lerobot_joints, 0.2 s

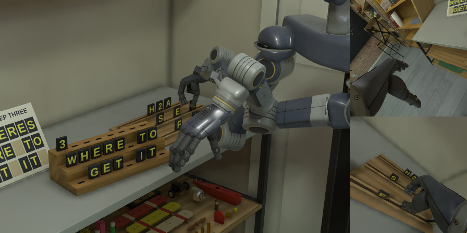R joints 61 30 35 109 5 -98 -31, 158 -633 110, 4 -6 -100, 44 -90 8, 21, tips 15 29 125, 24 65 125, 6 65 125, -10 40 66, -22 39 60. L joints -56 76 53 104 -60 -98 -32, 505 114 261, 0 0 -100, -100 0 0, 96, tips 15 12 123, 21 -106 124, 4 -106 125, -13 -107 122, -28 -104 102. Torso joints 562. Base. Camera 1078 1220 843, -40 -85 -36, -91 42 2
{"right_j1.pos": 60.9, "right_j2.pos": 30.3, "right_j3.pos": 35.0, "right_j4.pos": 108.7, "right_j5.pos": 5.0, "right_j6.pos": -98.5, "right_j7.pos": -30.9, "right_grip.pos": 22, "right_thumb_x.pos": 14.9, "right_thumb_y.pos": 28.7, "right_thumb_z.pos": 124.8, "right_index_x.pos": 23.6, "right_index_y.pos": 64.7, "right_index_z.pos": 125.2, "right_middle_x.pos": 6.2, "right_middle_y.pos": 64.7, "right_middle_z.pos": 125.5, "right_ring_x.pos": -9.6, "right_ring_y.pos": 40.3, "right_ring_z.pos": 65.9, "right_little_x.pos": -21.6, "right_little_y.pos": 39.1, "right_little_z.pos": 59.8, "left_j1.pos": -56.1, "left_j2.pos": 76.4, "left_j3.pos": 53.2, "left_j4.pos": 104.3, "left_j5.pos": -60.1, "left_j6.pos": -98.3, "left_j7.pos": -31.6, "left_grip.pos": 100, "left_thumb_x.pos": 15.1, "left_thumb_y.pos": 12.0, "left_thumb_z.pos": 123.1, "left_index_x.pos": 21.1, "left_index_y.pos": -105.7, "left_index_z.pos": 124.2, "left_middle_x.pos": 4.0, "left_middle_y.pos": -106.2, "left_middle_z.pos": 125.3, "left_ring_x.pos": -12.5, "left_ring_y.pos": -106.9, "left_ring_z.pos": 121.5, "left_little_x.pos": -28.1, "left_little_y.pos": -104.4, "left_little_z.pos": 102.2, "t1.pos": 561.9, "forward.pos": 0.0, "left.pos": 0.0, "turn_left.pos": 0.0}

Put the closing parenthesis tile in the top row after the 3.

{"right_j1.pos": 65.3, "right_j2.pos": 30.4, "right_j3.pos": 36.7, "right_j4.pos": 105.2, "right_j5.pos": 7.4, "right_j6.pos": -96.7, "right_j7.pos": -36.2, "right_grip.pos": 22, "right_thumb_x.pos": 14.8, "right_thumb_y.pos": 28.8, "right_thumb_z.pos": 124.8, "right_index_x.pos": 23.6, "right_index_y.pos": 63.9, "right_index_z.pos": 125.2, "right_middle_x.pos": 6.1, "right_middle_y.pos": 64.9, "right_middle_z.pos": 125.5, "right_ring_x.pos": -9.7, "right_ring_y.pos": 40.3, "right_ring_z.pos": 65.9, "right_little_x.pos": -21.5, "right_little_y.pos": 39.1, "right_little_z.pos": 59.9, "left_j1.pos": -56.0, "left_j2.pos": 76.4, "left_j3.pos": 53.2, "left_j4.pos": 104.2, "left_j5.pos": -60.1, "left_j6.pos": -98.3, "left_j7.pos": -31.6, "left_grip.pos": 100, "left_thumb_x.pos": 15.1, "left_thumb_y.pos": 12.0, "left_thumb_z.pos": 123.1, "left_index_x.pos": 21.1, "left_index_y.pos": -105.7, "left_index_z.pos": 124.2, "left_middle_x.pos": 4.0, "left_middle_y.pos": -106.2, "left_middle_z.pos": 125.3, "left_ring_x.pos": -12.5, "left_ring_y.pos": -106.9, "left_ring_z.pos": 121.5, "left_little_x.pos": -28.1, "left_little_y.pos": -104.4, "left_little_z.pos": 102.2, "t1.pos": 561.9, "forward.pos": 0.0, "left.pos": 0.0, "turn_left.pos": 0.0}
